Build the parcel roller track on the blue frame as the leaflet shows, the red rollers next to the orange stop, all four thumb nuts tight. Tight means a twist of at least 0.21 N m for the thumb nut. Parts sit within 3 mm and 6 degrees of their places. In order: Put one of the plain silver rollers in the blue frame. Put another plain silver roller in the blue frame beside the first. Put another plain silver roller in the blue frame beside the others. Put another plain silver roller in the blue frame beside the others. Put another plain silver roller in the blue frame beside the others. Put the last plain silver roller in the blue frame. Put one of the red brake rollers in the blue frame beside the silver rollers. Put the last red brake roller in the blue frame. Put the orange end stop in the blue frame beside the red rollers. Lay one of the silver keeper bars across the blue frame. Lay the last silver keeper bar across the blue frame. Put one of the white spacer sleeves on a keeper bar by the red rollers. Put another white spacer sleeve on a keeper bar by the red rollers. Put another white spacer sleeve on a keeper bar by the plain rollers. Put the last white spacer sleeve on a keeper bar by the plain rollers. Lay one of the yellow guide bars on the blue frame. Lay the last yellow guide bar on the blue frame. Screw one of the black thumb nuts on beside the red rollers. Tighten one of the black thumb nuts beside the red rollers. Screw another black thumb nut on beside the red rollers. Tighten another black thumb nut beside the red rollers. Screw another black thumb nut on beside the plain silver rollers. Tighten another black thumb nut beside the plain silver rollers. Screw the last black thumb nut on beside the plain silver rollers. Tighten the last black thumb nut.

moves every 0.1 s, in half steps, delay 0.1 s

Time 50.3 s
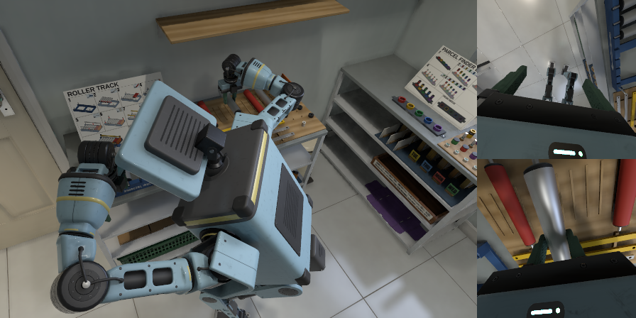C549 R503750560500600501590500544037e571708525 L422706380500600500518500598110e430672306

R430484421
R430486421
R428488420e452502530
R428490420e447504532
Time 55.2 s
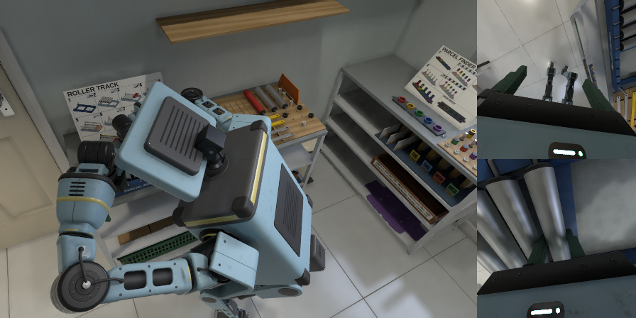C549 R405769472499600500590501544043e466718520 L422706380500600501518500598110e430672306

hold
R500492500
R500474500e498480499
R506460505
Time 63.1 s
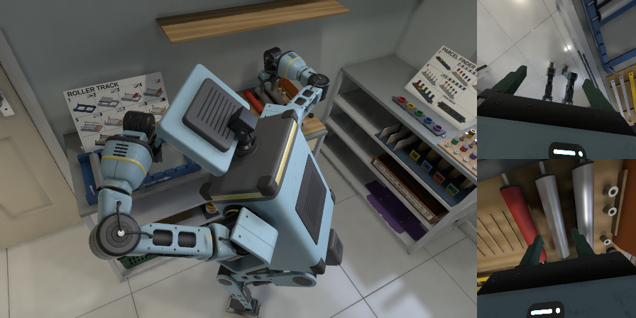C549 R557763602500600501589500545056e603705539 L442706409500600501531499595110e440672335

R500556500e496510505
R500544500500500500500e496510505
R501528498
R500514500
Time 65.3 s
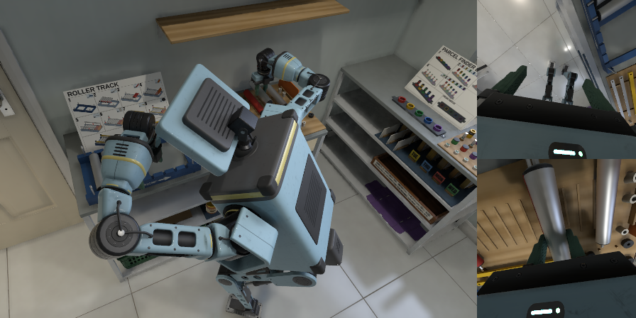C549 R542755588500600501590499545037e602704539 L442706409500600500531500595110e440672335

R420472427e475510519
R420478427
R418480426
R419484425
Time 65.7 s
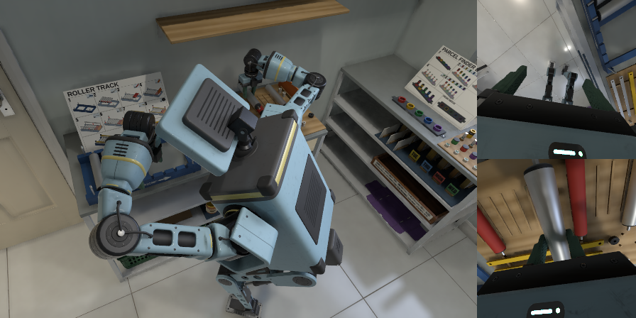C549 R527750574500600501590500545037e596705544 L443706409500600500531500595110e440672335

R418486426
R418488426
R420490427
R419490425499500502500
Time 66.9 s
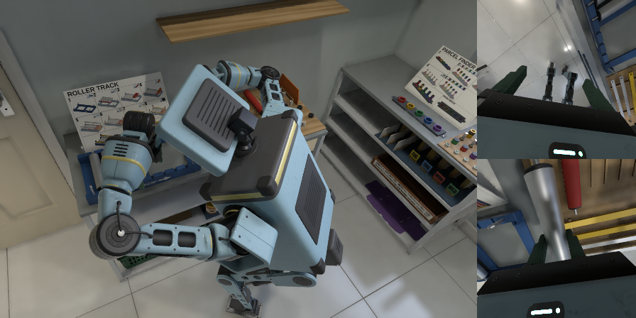C549 R475746526500600500590500544037e540711556 L442706409500600500531500595110e440672335

R416500430
R416504430
R416500430
R415500432
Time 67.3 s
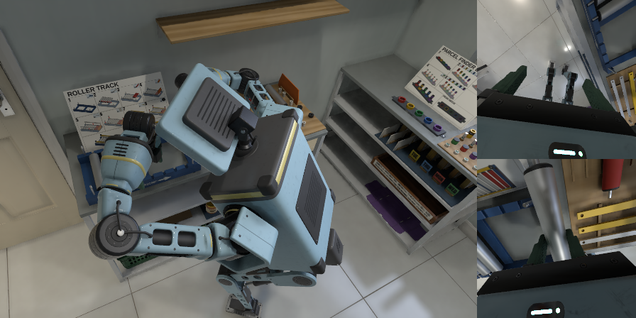C549 R456747510500600500590500544037e517712549 L442706409500600500531500595110e440671335

R415502432e410484452
R415504432e418472449
R414504434e420480441
R413506433499502502500e422490433
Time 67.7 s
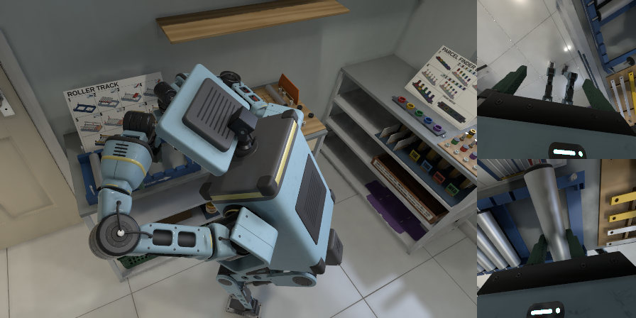C549 R436748493500600500590500544037e498708537 L442706409500600500531500595110e440672335

R414508435
R423510443
R439510452
R454510466
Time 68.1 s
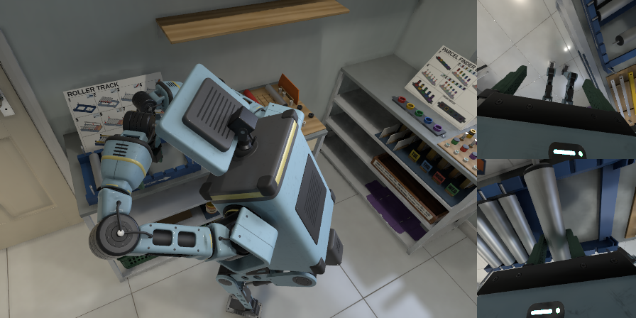C549 R420750481500600500590500543037e484708522 L442706409500600500531500595110e440672335

R468510480
R481508489
R492504494
R498502499
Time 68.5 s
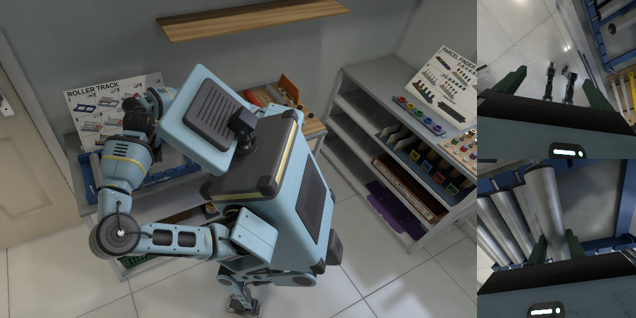C549 R415752477500600500590500544037e481709517 L442706409500600500531500595110e440672335

hold
hold
hold
R502514501
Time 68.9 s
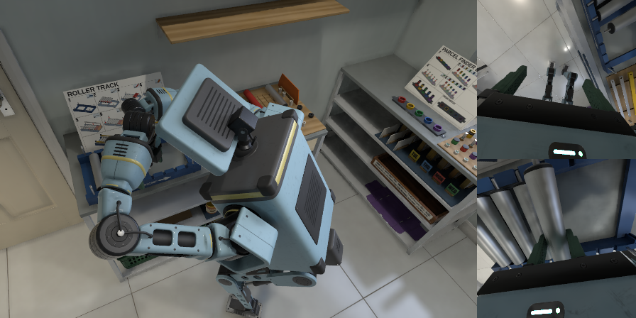C549 R415753477499600500590501544037e481709517 L442706409500600501531500595110e440672335

R504532502
R504544502
R502544501
R502542501
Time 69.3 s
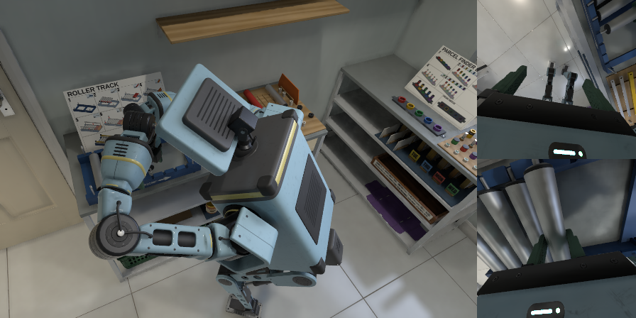C549 R416762478499600500590501544037e481713518 L442706409500600501531500595110e440672335

R502538501
R500528500
R500520500
R500510500
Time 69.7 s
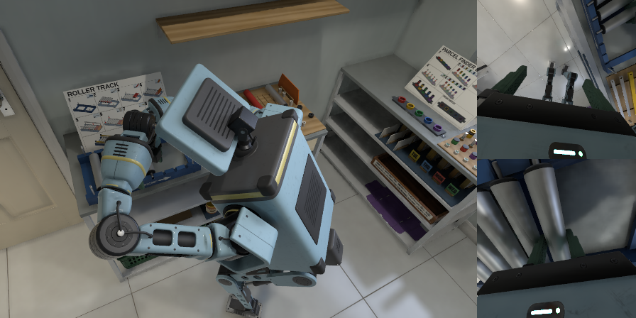C549 R416769478500600500590501544037e482717518 L442706409500600501531499595110e440672335

hold
R500500500
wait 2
R501500498500498500510
R501500498500498500506
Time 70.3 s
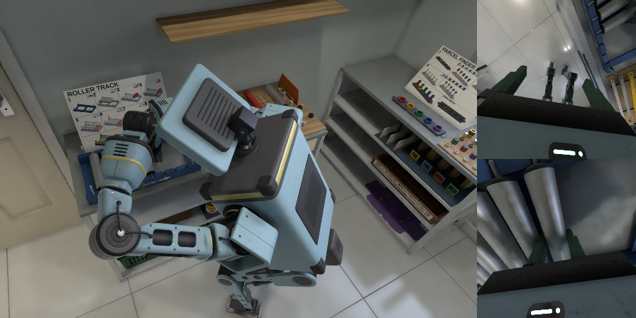C549 R416769478499600500590501544037e482717519 L442706409500600501531500595110e440672335

R500500500500500500500
hold
R500498500
R502480501
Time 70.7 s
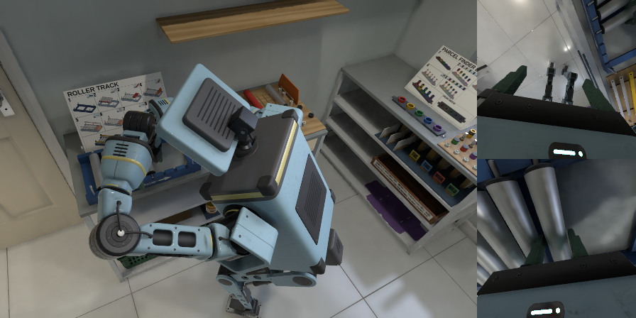C549 R416769478499600500590501544043e482717519 L442706409500600501531500595110e440672335

R505460503
R521452517
R540458533500500500513
R561470552
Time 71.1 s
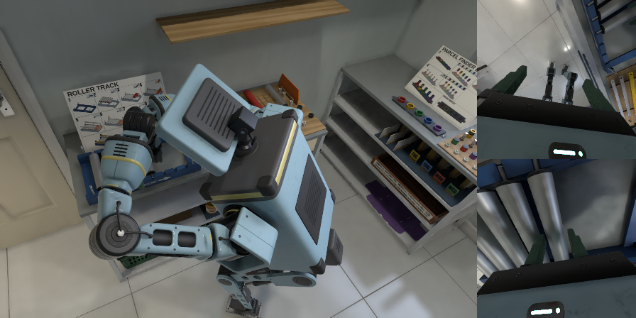C549 R419761480499600500590501544044e485713524 L442706409500600501531499595110e440672335

R577482565
R584492570
R587498572
R586500571
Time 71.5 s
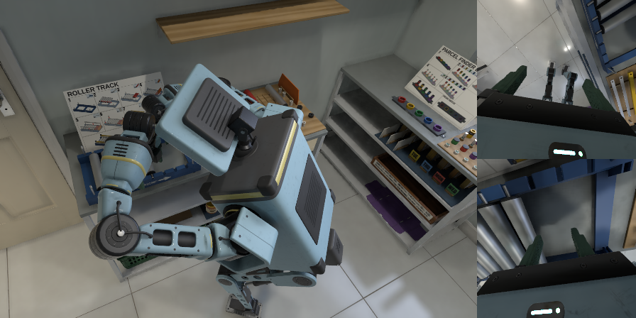C549 R435757494498600500590502544056e501713540 L442706409500600501531499595110e440672335

R586500571e588494556
R586500569
R588500570
R586500571
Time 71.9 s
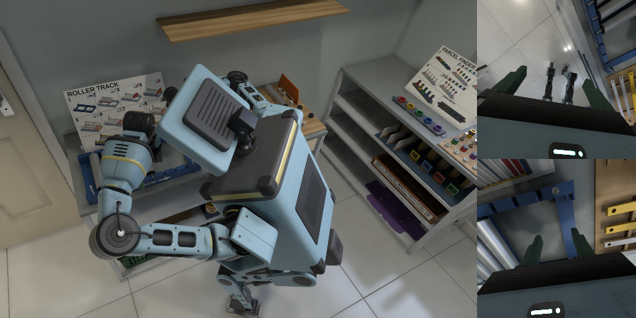C549 R453757509498600500590502544056e522713551 L442706409500600501531499595110e440672335

R586502571
R586500571
R585500568
R585500568
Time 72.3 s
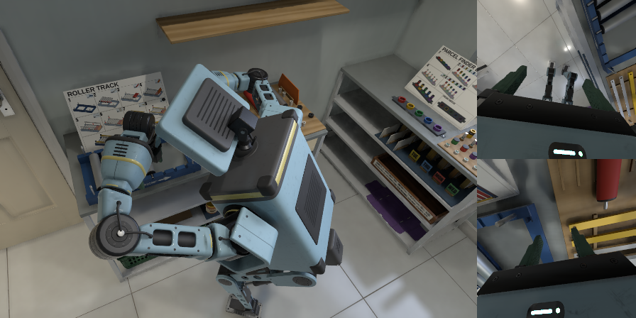C549 R474757526498600500590501544056e545712556 L442706409500600501531499595110e440672335

R586500571501500498500
R586500571
R586500571
R586500571
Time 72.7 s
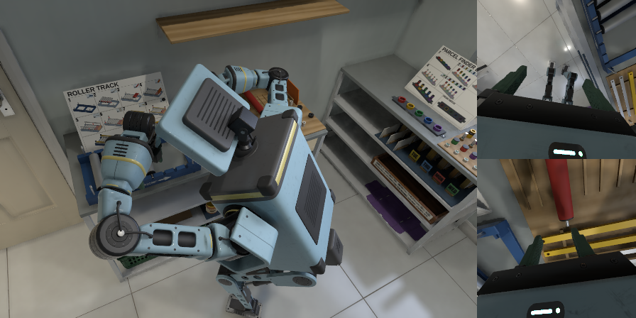C549 R490758539499600500590501544056e568709555 L442706409500600501531499595110e440672335

R584500570
R586500571e586494471
R586498571
R585500568
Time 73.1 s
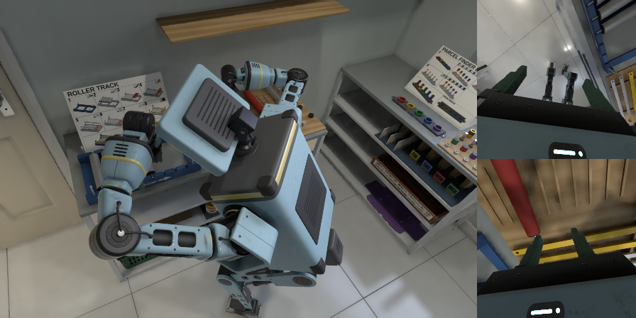C549 R510757557499600500590501544056e588707549 L442706409500600501531499595110e440672335

R585500568
R586500571
R584500570501498498500e546498469
R586500569e541502471
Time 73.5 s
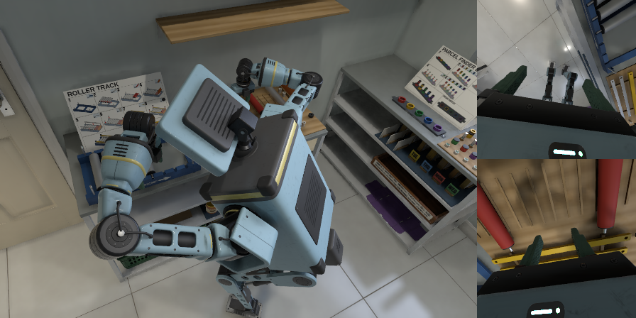C549 R529758572499600500590501545056e600706541 L442706409500600501531499595110e440672335

R584500570e532500476
R586500571e526496479
R584500570e519500485
R586500569
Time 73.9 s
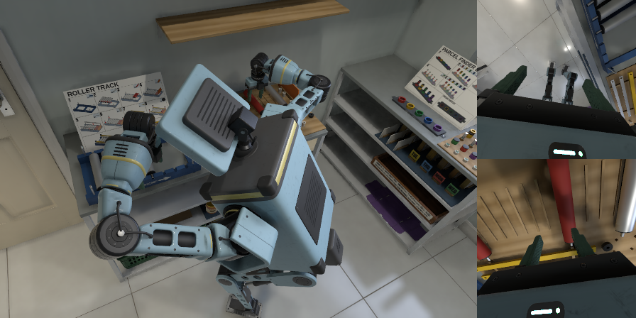C549 R544758585499600500589500545056e606706537 L442706409500600501531499595110e440671335

R584500570
R582500569
R579498565e496504505
R568498556
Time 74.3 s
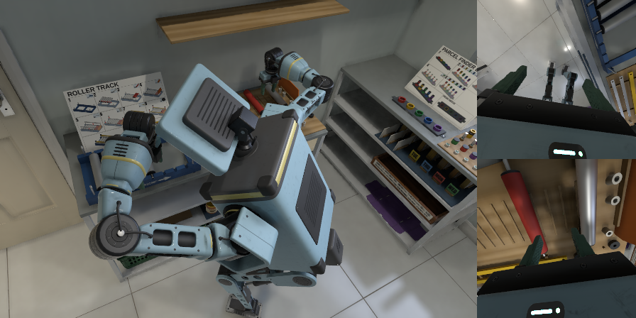C549 R562758600499600500589500545056e606705536 L442706409500600501531499595110e440671335

R554500544
R536500531
R522500519
R512500512
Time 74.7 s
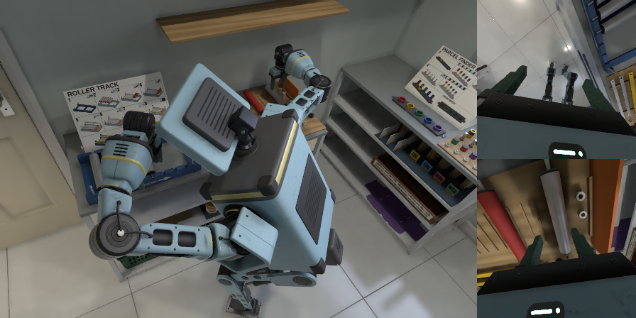C549 R573758609499600500589500545056e604705538 L442706409500600501531499595110e440671335

R507500508
hold
hold
hold
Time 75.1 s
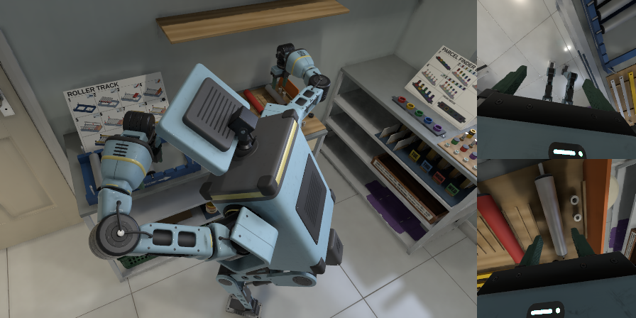C549 R574758610500600501589500545056e604705538 L442706409500600501531500595110e440671335

R497516501500500500493
R496536503
R498556504e495514506
R499566502e495516506
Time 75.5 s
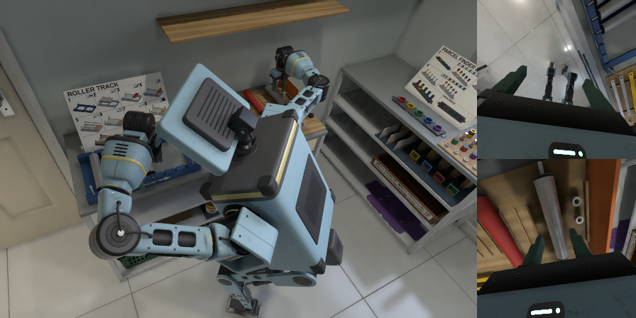C549 R574766611500600500589500545049e603706539 L442706409500600501531499595110e440672335

R499558502e496512505
R500542500e499510502
R500526500
R500514500
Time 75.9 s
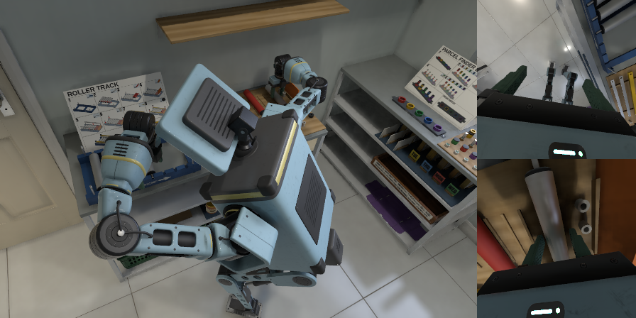C549 R574775611500600501589500545049e603709539 L443706409500600501531500595110e440671335

R500506500
hold
hold
R500500500500500500478
hold
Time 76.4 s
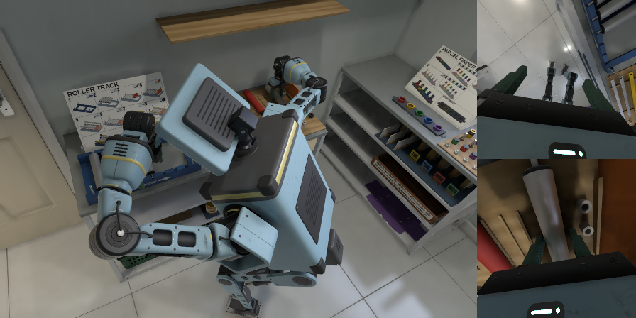C549 R574775611500600501589500545048e603709539 L442706409500600501531500595110e440671335

hold
hold
R504496500
R504480500
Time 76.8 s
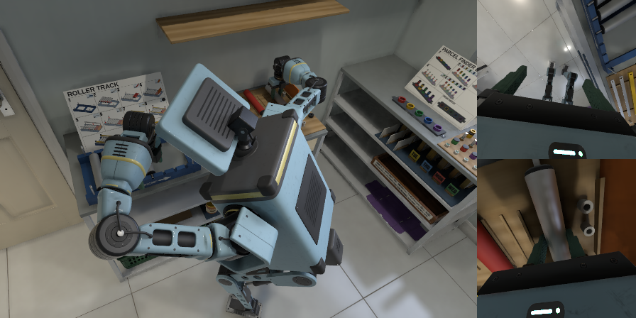C549 R574775611500600501589500545037e603709539 L442706409500600500531500595110e440671335

R501460498
R485440490
R471430477e508488493
R451434458e512490490
